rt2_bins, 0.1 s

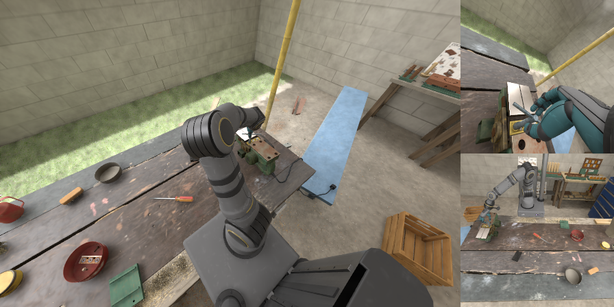R 382 -322 1006, 0 0 -100, 63 -77 0, 22, tips 13 22 104, 20 56 105, 5 58 105. Base. Head -38 52. Camera -1 111 1560, 49 -39 -78, -62 -78 0

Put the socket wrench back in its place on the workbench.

0 128 128 128 128 128 128 206 129 131 127 128 126 128 128 126 128 128 128 128 128 128
